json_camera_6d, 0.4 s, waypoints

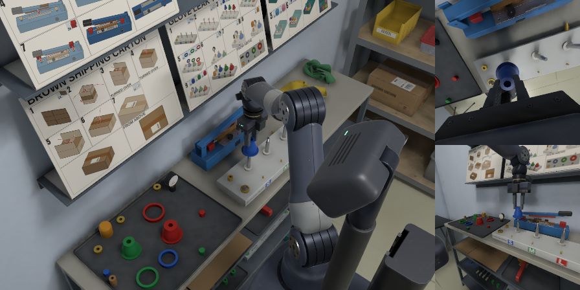R 117 -18 1546, 0 71 71, 68 -52 52, 29. Base. Camera 2114, 0 -70 -71
{"arm": {"position": [0.117, -0.018, 1.546], "rotation": [-0.731, -0.481, 0.484, 0.682, -0.516, 0.518], "gripper": 0.029}, "base": [0.000, 0.000, 0.000]}

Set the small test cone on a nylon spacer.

{"arm": {"position": [0.116, 0.004, 1.568], "rotation": [-0.731, -0.481, 0.484, 0.682, -0.516, 0.518], "gripper": 0.019}, "base": [0.000, 0.000, 0.000]}
